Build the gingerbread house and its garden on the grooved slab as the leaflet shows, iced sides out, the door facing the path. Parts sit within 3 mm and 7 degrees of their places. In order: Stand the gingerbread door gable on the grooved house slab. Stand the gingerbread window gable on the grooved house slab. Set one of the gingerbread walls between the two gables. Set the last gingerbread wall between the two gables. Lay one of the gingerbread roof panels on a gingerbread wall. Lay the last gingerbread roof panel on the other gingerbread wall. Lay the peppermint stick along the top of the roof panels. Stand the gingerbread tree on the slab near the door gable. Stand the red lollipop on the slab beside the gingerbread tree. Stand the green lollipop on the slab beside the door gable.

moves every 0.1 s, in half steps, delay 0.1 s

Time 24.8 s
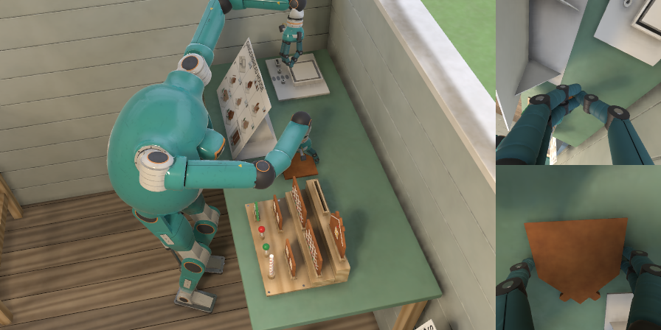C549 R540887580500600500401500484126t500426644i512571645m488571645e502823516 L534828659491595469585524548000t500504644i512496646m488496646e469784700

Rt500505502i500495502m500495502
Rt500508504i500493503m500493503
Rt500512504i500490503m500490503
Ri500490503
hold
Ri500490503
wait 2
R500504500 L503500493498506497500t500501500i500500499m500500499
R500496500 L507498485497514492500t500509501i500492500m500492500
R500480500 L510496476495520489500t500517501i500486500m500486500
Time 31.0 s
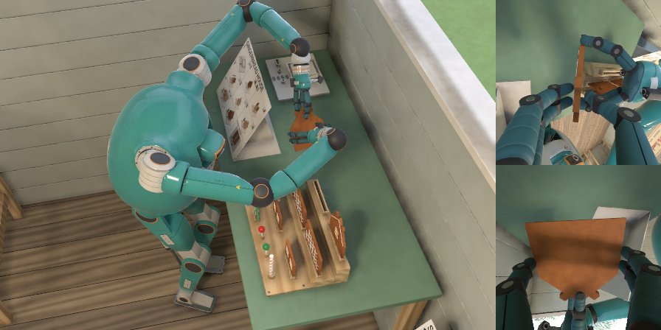C549 R547844581473562574406500466123t500428645i512569646m488568647e501824499 L542833593505581442529443423012t500516646i512487647m488487647e494784686

Lt500495500i500506500m500506500
Lt500495500i500506500m500506500
Lt500497500i500506500m500503500
Lt500491496i500507496m500507496
Lt500482490i500514492m500514492
Lt500475485i500519489m500519489
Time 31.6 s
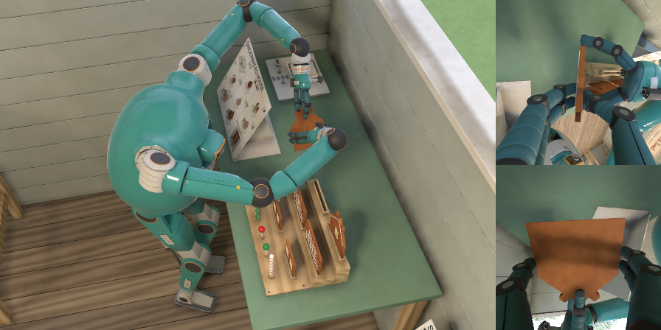C549 R547844581473562574406500466124t500428645i512569646m488568647e501824499 L542833593505581442529443423003t500512645i512492647m488492647e494784686

Lt500476486
Lt500477487m500519491
Li500519490
Rm500491502
Rt500509503i500494502m500493502
Rt500503501i500498501m500498501
Rt500499500i500501500m500501500
Rt500498500i500502500m500502500
Rt500497500i500503500m500503500
Rt500496499i500504500m500504500
Rt500490495i500511495m500511495
